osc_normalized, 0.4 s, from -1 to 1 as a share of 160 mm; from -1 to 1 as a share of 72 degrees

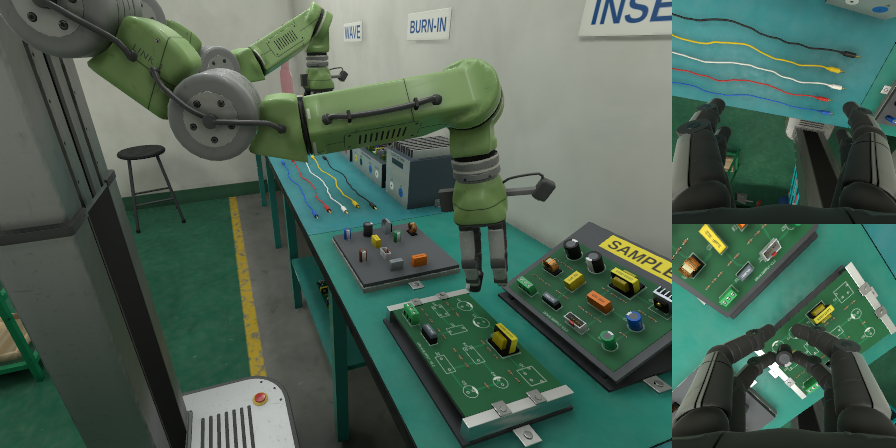R 509 -314 912, 18 -15 -97, -65 -76 0, 17, tips 18 -16 146, 18 16 146, -18 17 147, -18 -17 147. L 429 348 1017, -1 0 -100, 18 -98 0, 126, tips 18 74 147, 18 -74 147, -18 -74 147, -18 74 147. Base. Camera 165 -694 1227, 25 86 -44, 96 -29 -3

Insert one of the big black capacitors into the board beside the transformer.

[0.015, -0.134, -0.183, 0.003, -0.001, 0.109, 0.74, 0.000, 0.000, 0.000, 0.000, 0.000, 0.000, 0.000, -0.006, 0.000, 0.000, 0.000, 0.000, 0.000, -0.003, 0.001, 0.000, 0.000, 0.000, -1.00, 0.000, 0.000, 0.000, 0.000, 0.000, 0.000, 0.000, 0.000, 0.000, 0.000, 0.000, 0.000, 0.000, 0.000, 0.000]
